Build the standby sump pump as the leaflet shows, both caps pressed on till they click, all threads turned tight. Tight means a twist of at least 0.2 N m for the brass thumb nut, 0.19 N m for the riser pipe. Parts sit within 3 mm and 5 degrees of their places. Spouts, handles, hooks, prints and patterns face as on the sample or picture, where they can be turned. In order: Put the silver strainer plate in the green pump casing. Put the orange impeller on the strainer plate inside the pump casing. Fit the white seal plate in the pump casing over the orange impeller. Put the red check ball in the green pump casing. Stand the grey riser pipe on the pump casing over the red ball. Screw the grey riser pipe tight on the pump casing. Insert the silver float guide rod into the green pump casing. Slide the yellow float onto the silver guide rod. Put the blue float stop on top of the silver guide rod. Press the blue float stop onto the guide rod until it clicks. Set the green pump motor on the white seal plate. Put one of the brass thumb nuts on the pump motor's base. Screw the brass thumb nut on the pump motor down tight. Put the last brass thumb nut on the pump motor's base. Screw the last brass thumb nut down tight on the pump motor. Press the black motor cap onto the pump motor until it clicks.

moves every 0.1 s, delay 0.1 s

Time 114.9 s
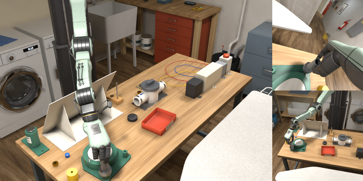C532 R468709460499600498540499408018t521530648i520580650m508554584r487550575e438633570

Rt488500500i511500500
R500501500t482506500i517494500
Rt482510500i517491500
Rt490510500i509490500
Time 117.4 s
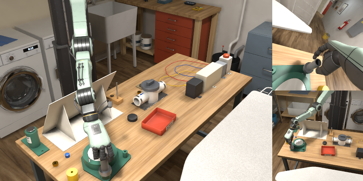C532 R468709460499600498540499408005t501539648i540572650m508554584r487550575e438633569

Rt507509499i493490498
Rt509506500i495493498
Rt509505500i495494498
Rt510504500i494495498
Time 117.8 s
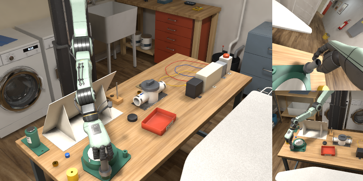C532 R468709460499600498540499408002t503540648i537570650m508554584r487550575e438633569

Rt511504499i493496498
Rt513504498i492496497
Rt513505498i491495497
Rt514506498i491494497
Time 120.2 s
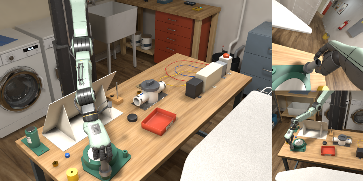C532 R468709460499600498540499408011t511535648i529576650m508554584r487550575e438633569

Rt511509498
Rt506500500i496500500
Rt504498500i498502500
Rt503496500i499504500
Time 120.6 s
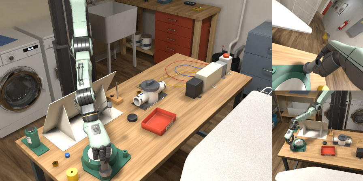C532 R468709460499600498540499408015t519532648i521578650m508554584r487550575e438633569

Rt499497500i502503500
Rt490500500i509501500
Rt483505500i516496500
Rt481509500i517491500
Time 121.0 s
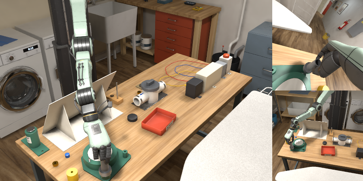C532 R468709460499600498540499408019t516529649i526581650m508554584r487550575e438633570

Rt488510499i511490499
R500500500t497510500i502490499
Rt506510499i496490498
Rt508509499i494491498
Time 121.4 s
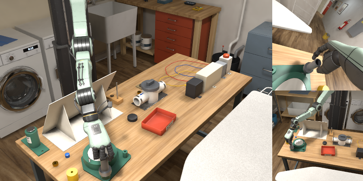C532 R468709460499600498540499408003t501540648i539570650m508554584r487550575e438633569

Rt509505499i495494498
R500500500i495495498
Rt510504500i494496498
Rt511504499i492496497
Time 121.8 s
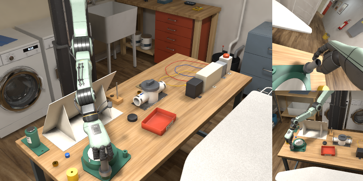C532 R468709460499600498540499408005t505539648i536571650m508554584r487550575e438633569

Rt513504499i492496498
Rt513505498i491495497
Rt513507498i492493498
Rt512508498i493492498
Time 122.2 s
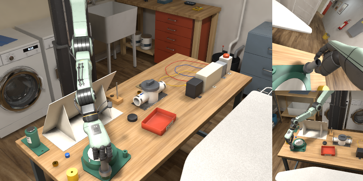C532 R468709460499600498540499408012t513534648i527577650m508554584r487550575e438633569

Rt510509498
Rt505499499i497501499
Rt503496499i499504499
Rt501496499
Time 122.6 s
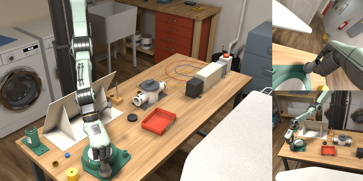C532 R468709460499600498540499408017t521531648i520579650m508554584r487550575e438633569

Rt494498500i506502500
Rt485503500i514498500
Rt481508500i518493500
Rt485510500i514490500
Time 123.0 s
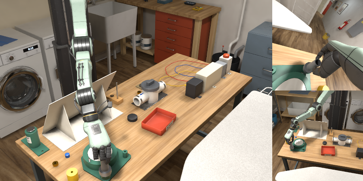C532 R468709460499600498540499408016t508532648i533579650m508554584r487550575e438633569

Rt494510500i506491500
Rt503510500i498490499
Rt507510500i494490498
R500500500t508506500i494493498
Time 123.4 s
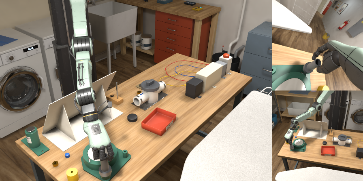C532 R468709460499600498540499408002t502541648i538569650m508554584r487550575e438633569

Rt509505500i495494498
Rt509504499i494495497
Rt511504499i493496498
Rt513503498i492496497
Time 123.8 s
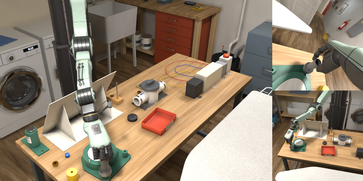C532 R468709460499600498540499408004t503540648i535571650m508554584r487550575e438633569

Rt515504499i491496498
Rt516505499i491495498
Rt517506499i492494498
Rt517507499
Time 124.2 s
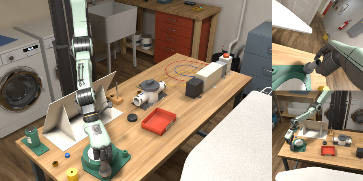C532 R468709460499600498540499409011t510535648i524576650m508554584r487550575e437633569

Rt512507499i498493498
R502499502500501500500t510502500i499498499
Rt509496500i498504500
R503499503t509494500i499505500
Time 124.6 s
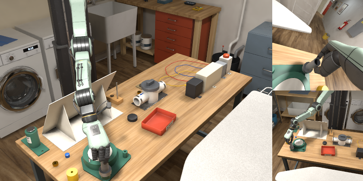C532 R467709459499600498540498408013t514534648i521577650m508554584r487550575e437633569

Rt506496500
Rt501498500
Rt499499500
Ri501501500
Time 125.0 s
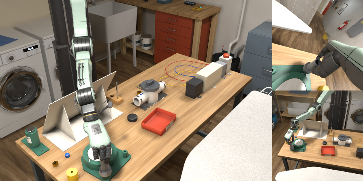C532 R468709460499600498540499408020t521529648i520582650m508554584r487550575e438633570

Ri500501500m500500501
Rt499501501i499501500m500498505r500499504
Rr500498505
Rt499499501i499502500m500499504
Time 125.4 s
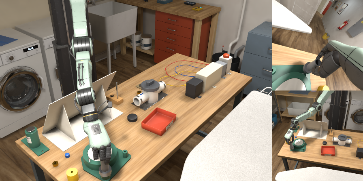C532 R468709460499600498540499408019t520529649i520583650m508552588r487549578e438633570

R500500500501500499500
R499499500502500499500
hold
hold
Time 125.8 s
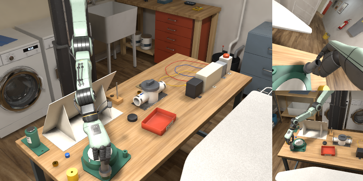C532 R468709460500600500540500408021t520528649i520585650m508553589r487548580e437632569

hold
Rt500503500i500498500
Rt500507500i501494500
hold
Rt500506500i501494500
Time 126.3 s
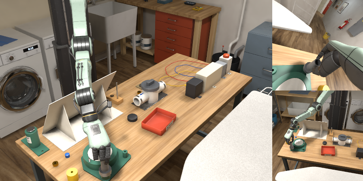C532 R468709460500600500540500408016t520532649i520581650m508553589r487548580e437632569

Rt500501500i500499500
Rt500507498i500494498m500500499r500500499
Rt500512497i501488497m500500496r500500497
Rt501517495i502484495r500500496
Ri502485496m500500496
Ri502485496m500500496r500500496
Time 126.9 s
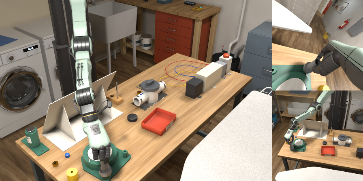C532 R468709460500600500540500408013t519534649i520579650m508553586r487548576e437632569

Rm500500496
Rm500500496r500500497
Rm500500496r500501497
hold
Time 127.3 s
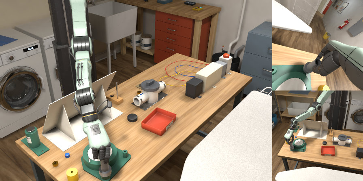C532 R468709460500600500540500408013t519534649i520579650m508553580r487548572e437632569

Rm500500497r500501497
Rm500501497r500501497
hold
hold
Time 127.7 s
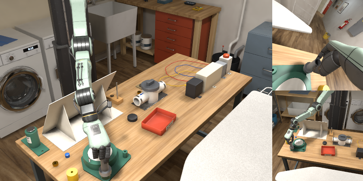C532 R468709460500600500540500408013t519534649i520579650m508554576r487550568e437632569

Rt502516496r500502499
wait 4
Rt501510498i502491498m500500501r500500501
Rt500497500i500503500m500500503r500499502
Rt498495500i501505500r500499503
Rt492497500i507503500m500500503r500499503
Rt485503500i514498500m500500503r500500503
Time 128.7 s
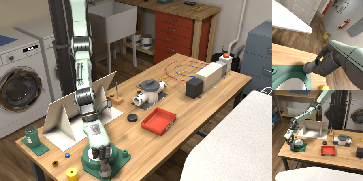C532 R468709460500600500540500408019t517530649i522582650m508554579r487551570e437632569

Rt482508500i517492500r500500502
Rt487510500i512491500m500500502r500500502
Rt497511500i503490499m500500502
Rt508514499i495487497
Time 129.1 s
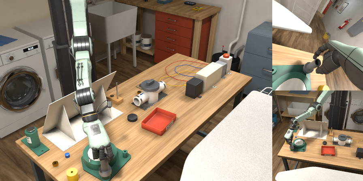C532 R468709460500600500540500408005t500539649i539573650m508554582r487551573e437632569

Rt513516498i492484495r500500501
Rt514510499i493488496m500500501
Rt514509499
Rt515509499i493489496
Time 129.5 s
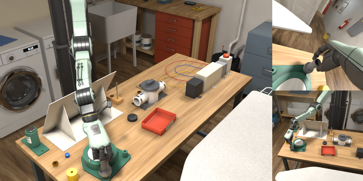C532 R468709460500600500540500408002t503541649i536572650m508554583r487551574e437632569

R500500500t516510498i493489495
Rt517510497i492489495r500500501
Rt519511497i492489495m500500501
Rt520512497i492489496
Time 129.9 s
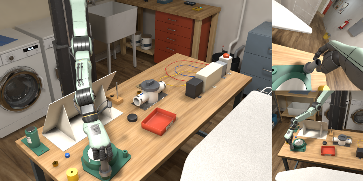C532 R468709460500600500540500409005t503539647i530574650m508554584r487551574e437632568

Rt520512497i493488496
Rt521514497i495487496
Rt516513497i497488496
Rt514505499i497496498
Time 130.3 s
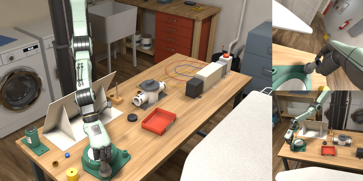C532 R469709460500600500541500409010t506536647i524576650m508554584r487551575e437632568

Rt514495501i497506500
Rt511493501i498507500
hold
hold
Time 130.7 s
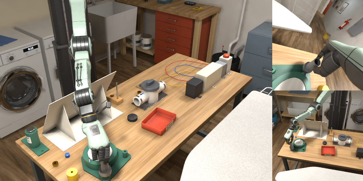C532 R467709460500600500540500408018t518531649i521582650m508554585r487551575e437632568

hold
hold
Rm500500501
Rm500499505r500498504
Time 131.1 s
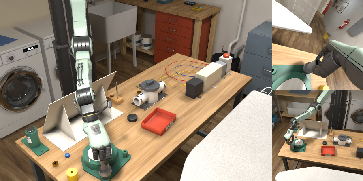C532 R468709460500600500540500408020t519529649i520584650m508554585r487551575e437632569

Rr500498505
Rt500498500i499501500
R501499500
Rt500502500i500499500
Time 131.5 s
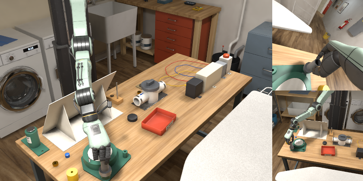C532 R468709460500600500540500408022t519528649i520585650m508553589r487549580e437632569

Rt500505500i500495500
hold
Rt500504500i500495500
Rt500499500i501495500
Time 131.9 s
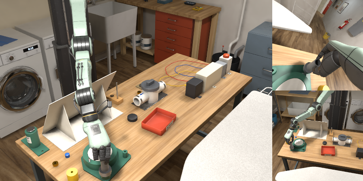C532 R468709460500600500540500408016t519531649i520581650m508553589r487549580e437632569

Ri501495500
Rt501506499i501495499
Rt501518496i502484495m500500497r500500497
Rt503529491i504474490m500499496
Rt503530490i505472489r500500496
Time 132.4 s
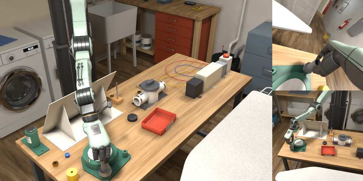C532 R468709460500600500540500408013t519533648i521577650m508553587r487549577e437632569

Rt503530490i505471489m500500496r500500497
Rm500500496r500500497
Rm500500496r500500497
Rm500500496r500500497
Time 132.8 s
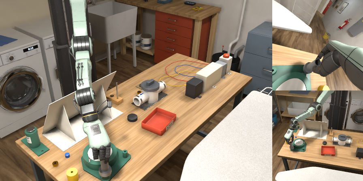C532 R468709460500600500540500408012t519534648i521577650m509552582r487549573e437632569

R500500500500501500500m500500496r500501497
R500500500500508500500
R500500501500515500500m500500497r500501497
R500499501500519500500
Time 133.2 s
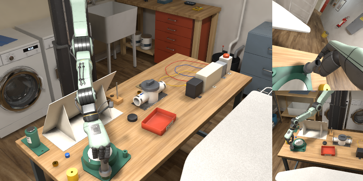C532 R468709460500600500529500404012t517534648i521577650m509552578r487550570e439634570

R500500500500520500500t506530490i505472489m500501498r500501497
R499500500500519501500
R499499500500519501500t512530490m500501499r500502499
R498499500500520501500
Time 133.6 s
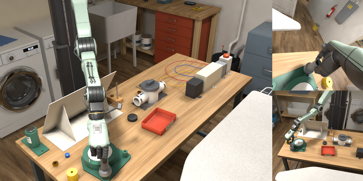C532 R469709460501600500497500400011t510534647i522576649m509553576r487552568e443635572

R498499501500520501500
R498499501500521501500t518530491i503473490
R498499501500520500500t520530490
R500499501500512500500
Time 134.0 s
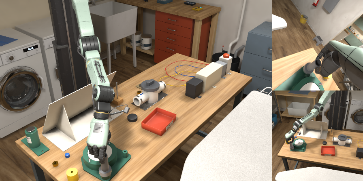C532 R467709460501600499470500405010t509535647i522575649m509554576r487552568e447632571

Rt520530490i504474490
hold
Rt521530490
R500500500500500500500
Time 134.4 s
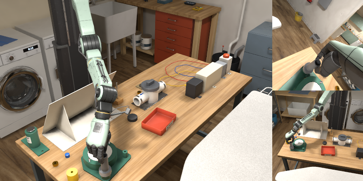C532 R467709460500600499469499405011t511535648i523575650m509554576r487552568e448631570

Rt521531489
hold
Rt522531489
Rt517527492i502478492
Rt509511498i500491497
Rt499500500i500501500
Rt500499500
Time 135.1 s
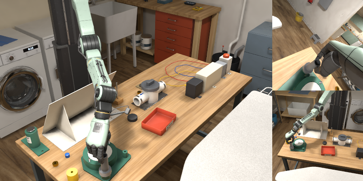C532 R467709460500600499470499405012t511534648i523576650m509554576r487552568e448631570

hold
R500500500t502499500i500501500
Rt503498500i500502500
Rt505494500i499506500m500499503r500499502
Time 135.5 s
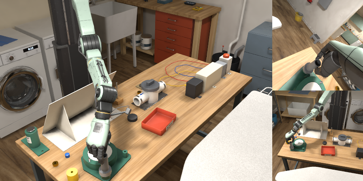C532 R467709460500600500469500405016t510531648i523579650m509554576r487552568e448631570

Rt508492500i498509500m500499507r500497507
Rt507494501i497507500m500498509r500497508
Rt505498501i498503500m499499508r500498508
Rm499500506r500499505
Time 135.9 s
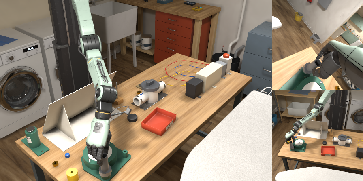C532 R467709460500600500469500405025t518524648i520586650m508551585r487549576e448631570

Rt501502500m499501504r500500504
Rt501501500r500500502
Rm500501502
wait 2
R501488501500501500500t500499500i499501500
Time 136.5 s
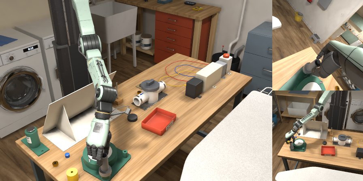C532 R467709460500600500469500405024t519526649i520586650m508553589r487549579e448631570

R503476503t500502500i499499500
R504470507500501499500t500505500i500496500
R504471512500502498500
R505479520499503497500t500504500i500495500
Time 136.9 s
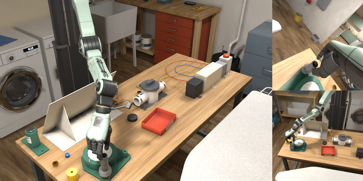C532 R469697463502600499467500406020t519529649i520584650m508553589r487549579e447637575

R507487528498504496500t500504500i500495500
R508490534497505495500t500504500
R509489538497506495500t500503499i500496499
R510490542497507494500t500499500i500499500
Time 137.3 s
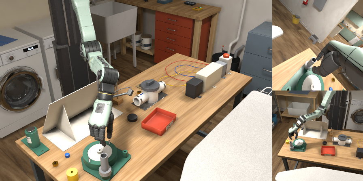C532 R473692476508599494460497408013t520534648i520579650m508553589r487549579e446649589

R511489545497507493500t500501500i500498500
R512488549497507492500t501511498i502489498m500500498r500500498
R512488551496508492500t502522494i503479494m500500496r500500496
R512488552496508492500t500498501i500502501m500500501r500500501
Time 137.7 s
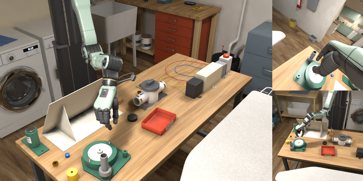C532 R478687494517598487451497413005t520539648i521573649m508553588r487549578e444659607

R513487552497508492500t499491502m500500502
R513488551497508492500i498513503
R513488551496508492500
R513488551496508492500
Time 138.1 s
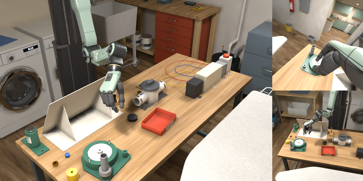C532 R484681516527594477440497420011t519535648i521577650m508553590r487549580e440665624

R514488551497508492500
R514488551497508492500
R514487552496507492500
R514488552496507492500
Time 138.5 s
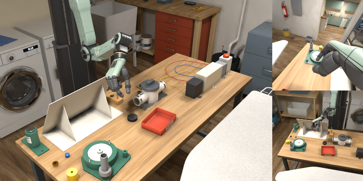C532 R490675539534588467431500428012t519534648i521578650m508553590r487549580e435668637

R513488552496507493500
R513488552496506493500
R510489550495504494500
R507491548494502496500
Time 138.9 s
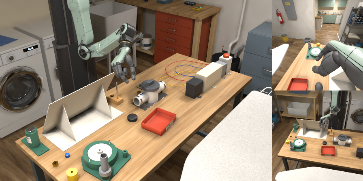C532 R496669561540581457424502435012t519534648i521578650m508553590r487549580e429669644

R505492546493500498500
R502493543492497500500
R499495541492496500500
R493503542494495501500
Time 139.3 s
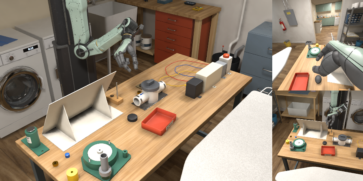C532 R497665583542574447425495434012t519534648i521578650m508553590r487549580e420669647

R486512543497494502500
R478522537500494502500
R472531528503495502500
R469537522506495503500
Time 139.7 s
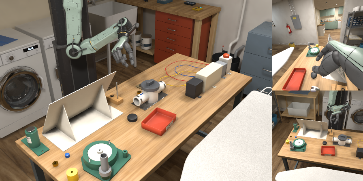C532 R490671597544573448430491429012t519534648i521578650m508553590r487549580e402666644

R467538520507495503500
R467538519507495503500
R468539519507495503500
R471539518507495503500
